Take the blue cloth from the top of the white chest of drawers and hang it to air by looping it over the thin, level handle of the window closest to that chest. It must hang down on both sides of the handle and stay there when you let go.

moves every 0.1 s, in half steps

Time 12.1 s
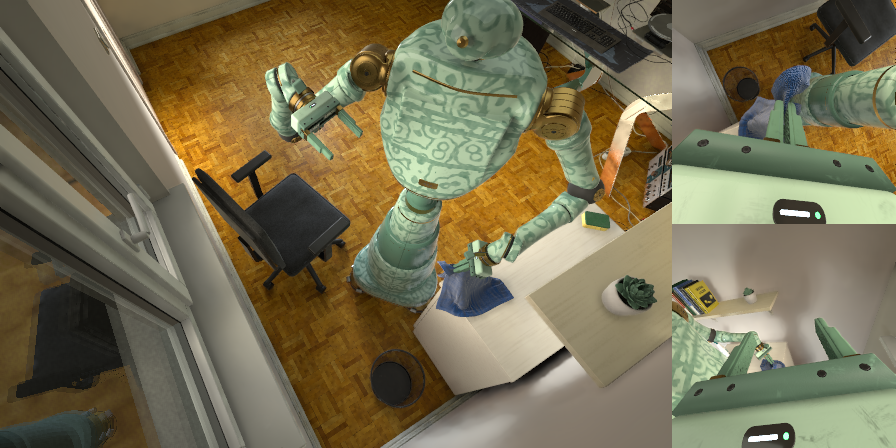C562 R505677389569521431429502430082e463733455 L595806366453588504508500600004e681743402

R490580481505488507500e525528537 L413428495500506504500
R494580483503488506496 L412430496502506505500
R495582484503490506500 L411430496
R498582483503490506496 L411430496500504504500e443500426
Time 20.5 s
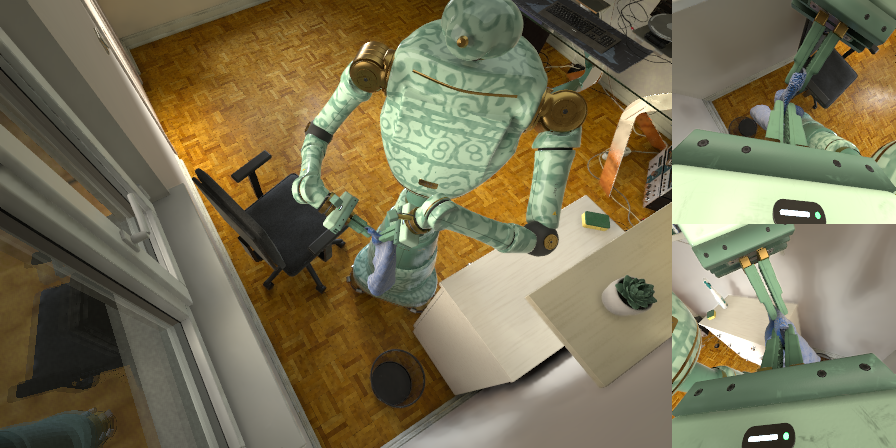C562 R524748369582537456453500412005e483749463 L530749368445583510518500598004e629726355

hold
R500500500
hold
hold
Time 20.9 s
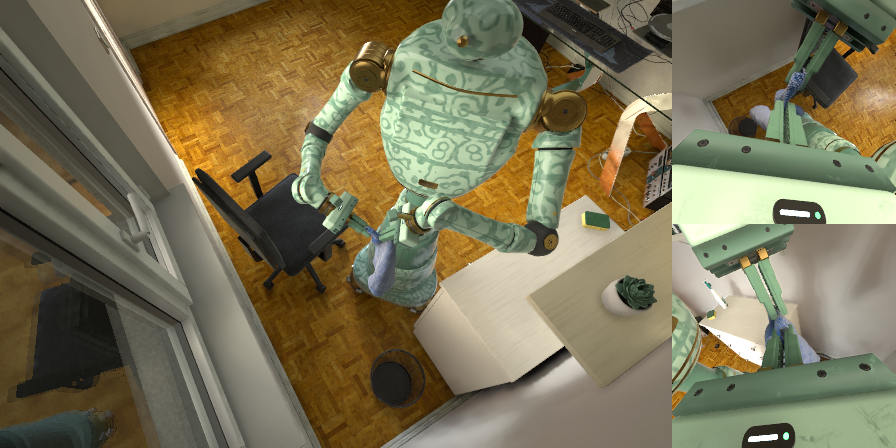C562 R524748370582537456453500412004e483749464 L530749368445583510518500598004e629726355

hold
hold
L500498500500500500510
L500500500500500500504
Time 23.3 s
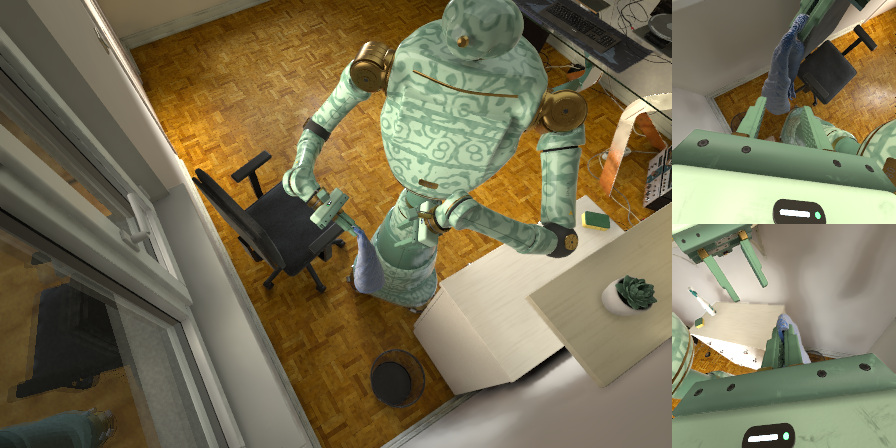C562 R512744368574538445440501420004e481748466 L541743366445583510518500598050e638723353

R406462491500536500500
R403458493500538500500
R403458496503540499500
R402456498503540499500
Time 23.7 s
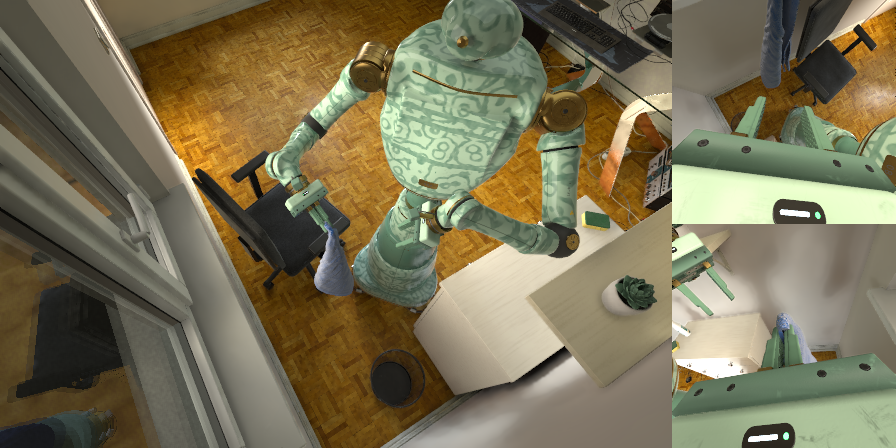C562 R492735366557539428421502439004e478746469 L542743366445583510518500598050e639723353

R403454501500538500500e488492505
R404454503499538502500e488492500
R405454506502538501500e487488499
R404452508502538501500e480484498
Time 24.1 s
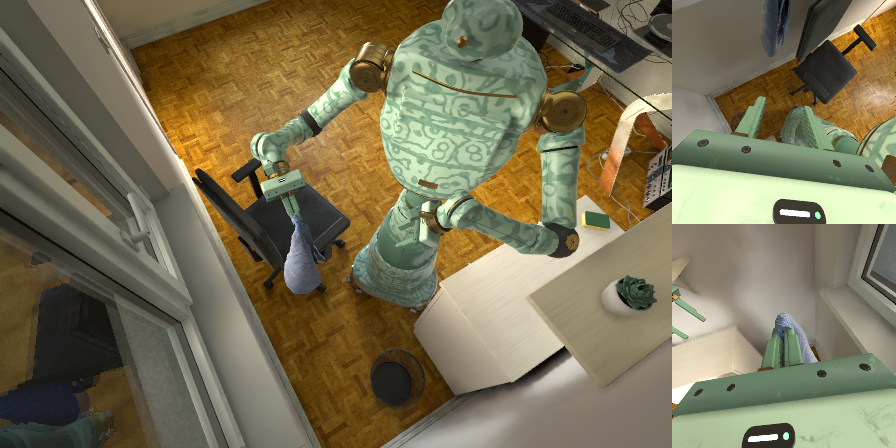C562 R471726367535540415407502462004e475743470 L542743366445583510518500598050e639723353

R403452509502538501500e478482499
R405452510500538500500e476482498
R405452513500538500500e475478495
R406452516502538501500e473476494
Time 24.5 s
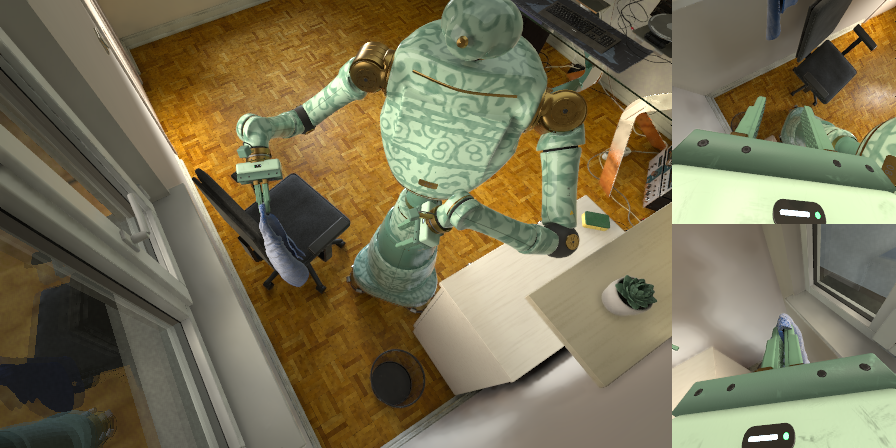C562 R450716369511541409401502489004e470739470 L542743366445583510518500598050e639723353

R405450518502540501500
R404452519502540501500
R406452520502538501500
R407452523502538501500e470466492
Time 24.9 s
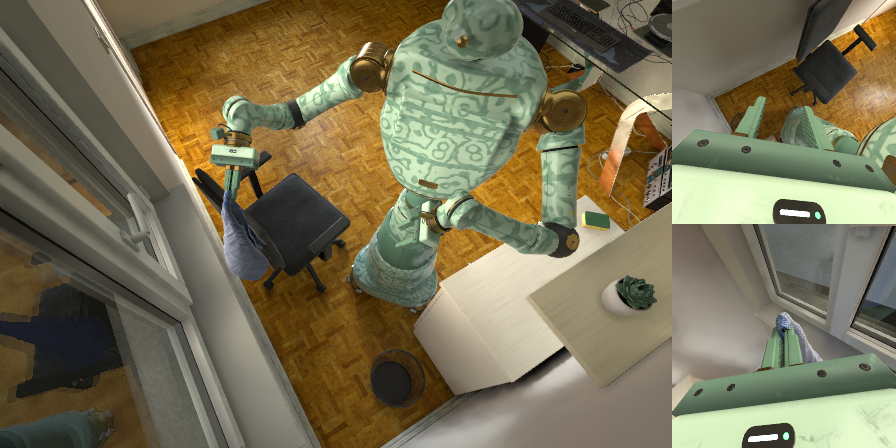C562 R430706373486542410401502516004e463732469 L542743366445583510518500598050e639723353

R407452526502538501500
R409452527502538501500e466452508
R406452528502538501500e459434528
R407452530502538501500e460426530
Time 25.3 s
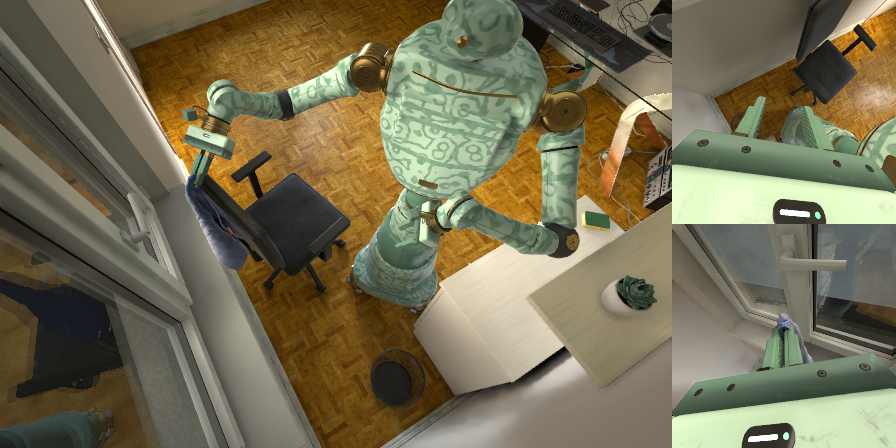C562 R409695378462543418410502543004e455721471 L542743365445583510518500598050e639723353

R409454531502538501500e464420530
R411456532502538501500e470416529
R410458534502538501500e474412529
R414462534502536501500e479416520
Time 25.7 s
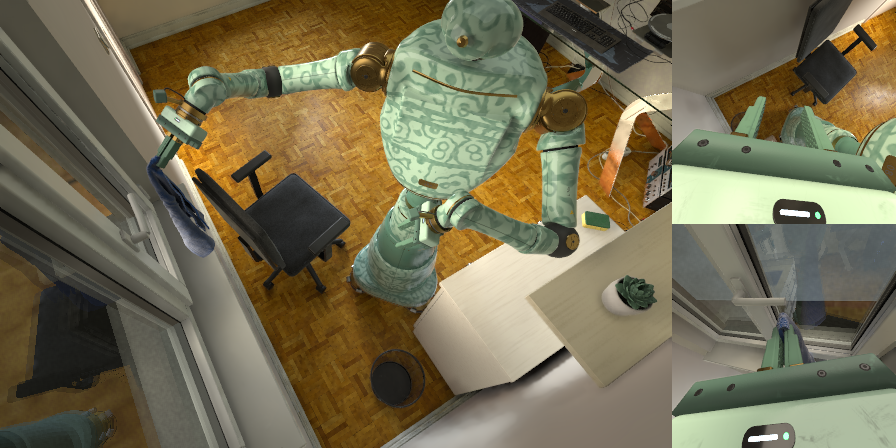C562 R389686386441544432425501566004e448703476 L542743366445583510518500598050e639723353

R420466533502534501500e484414516
R432472531502528501500e490426510 L500498500
R446480527500522500500e495452502
R465488517500516500500
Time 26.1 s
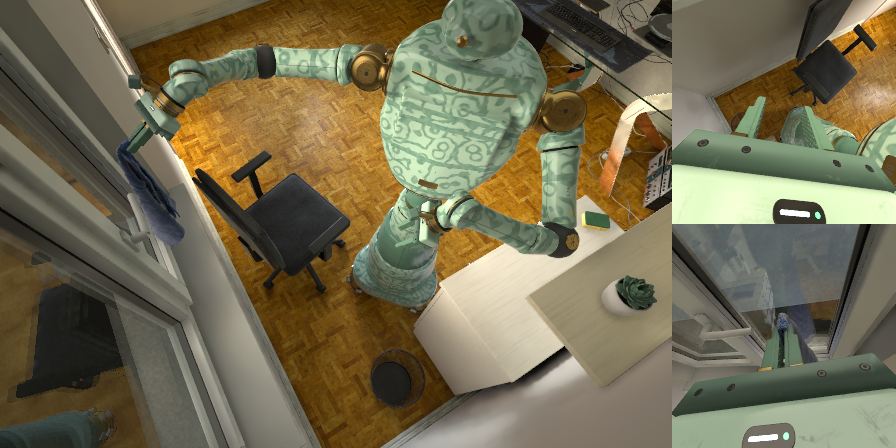C562 R374680392429544446440501580004e446689478 L542743365445583510518500598050e639723353

R482496511
R493498505502504501500
R499498502
hold
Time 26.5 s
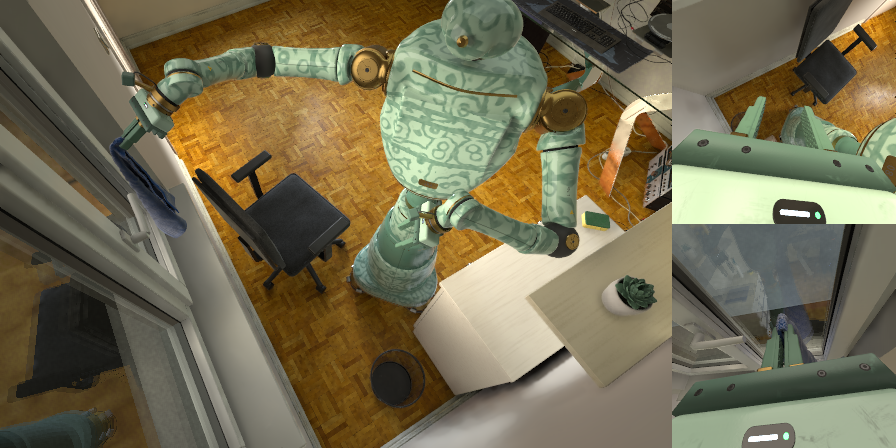C562 R372679394426545449443500582004e446688477 L542743366445583510518500598050e639723353

hold
hold
hold
hold
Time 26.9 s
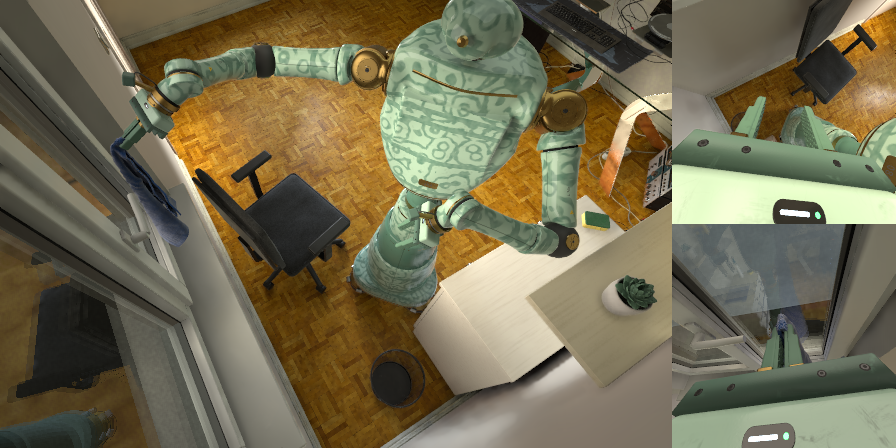C562 R372680393426545449443500582004e446688477 L542743366445583510518500598050e639723353

hold
hold
hold
hold
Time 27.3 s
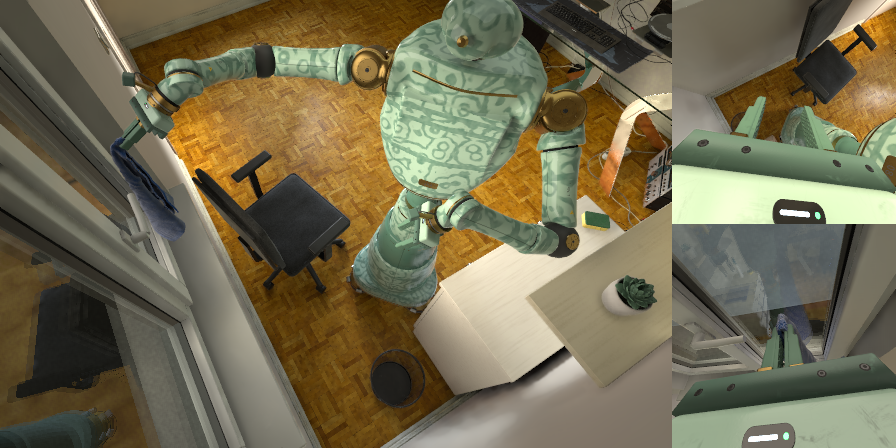C562 R372680393426545449443500582004e446688477 L542743365445583510518500598050e639723353

hold
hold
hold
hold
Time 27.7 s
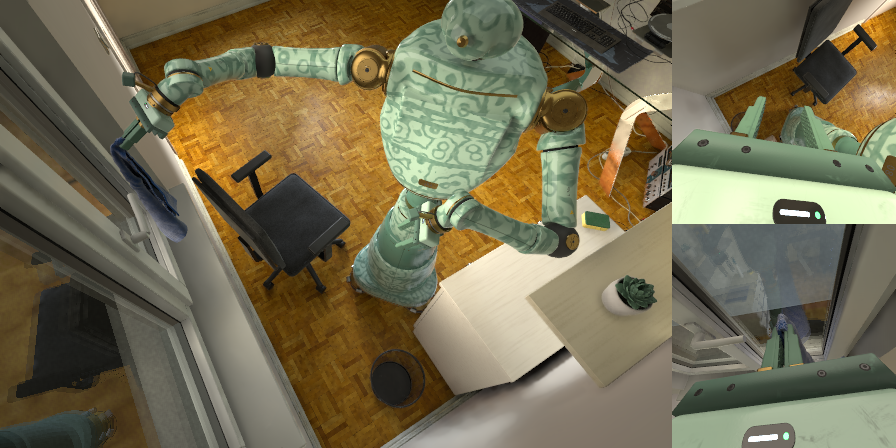C562 R372680393427545449443500582004e446688477 L542743366445583510518500598050e639723353

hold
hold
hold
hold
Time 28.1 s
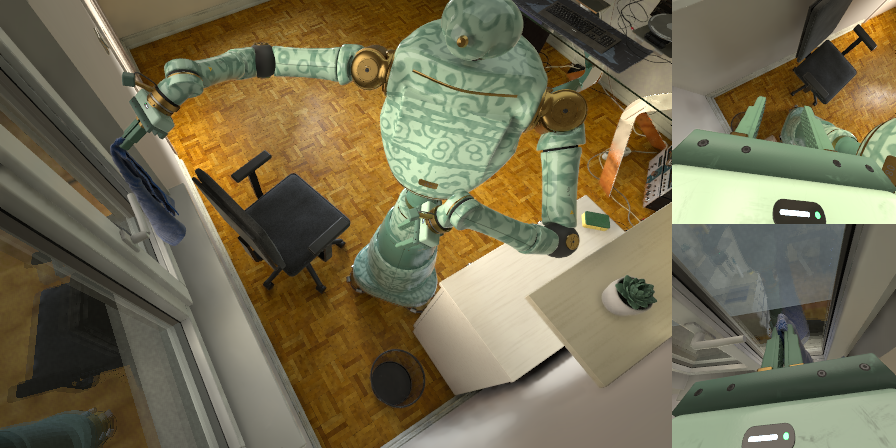C562 R372680393427545449443500582004e446688477 L542743366445583510518500598050e639723353

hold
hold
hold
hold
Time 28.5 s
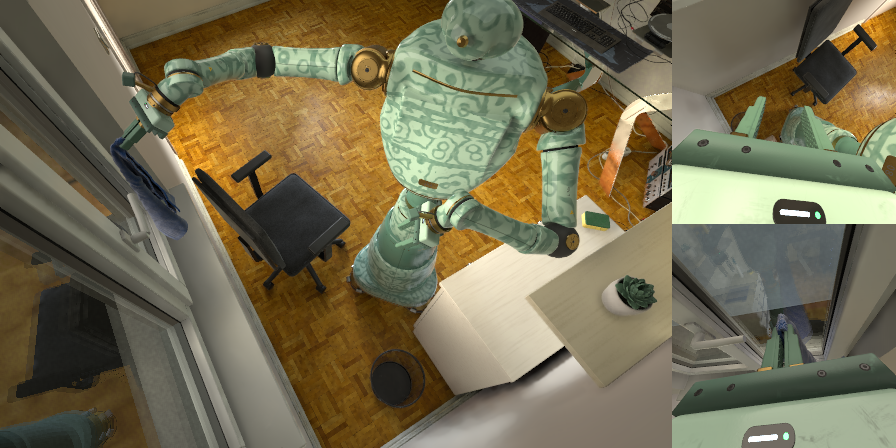C562 R372680393427545449443500582004e446688477 L542743366445583510518500598050e639723353

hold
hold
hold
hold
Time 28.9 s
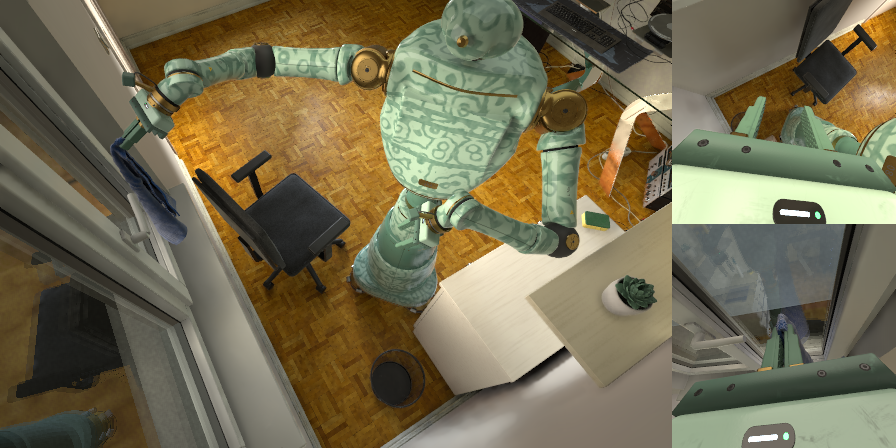C562 R372680393427545449443500582004e446688477 L542743366445583510518500598050e639723353

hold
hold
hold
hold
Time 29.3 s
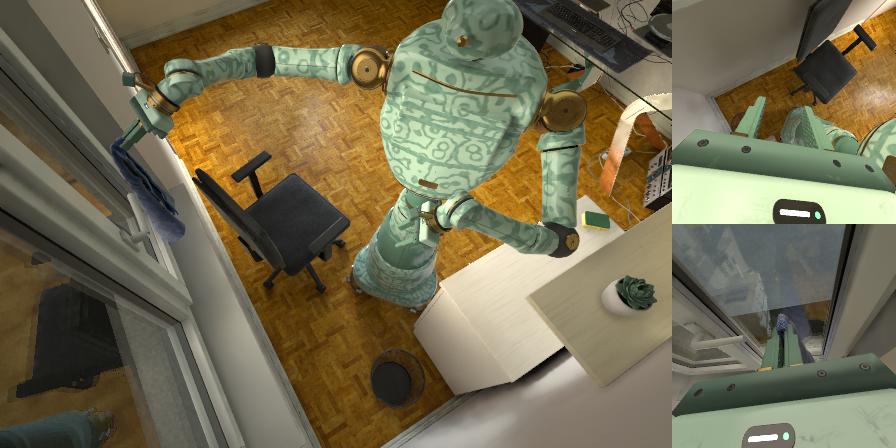C562 R372680393427545449443500582004e446688477 L542743366445583510518500598050e639723353

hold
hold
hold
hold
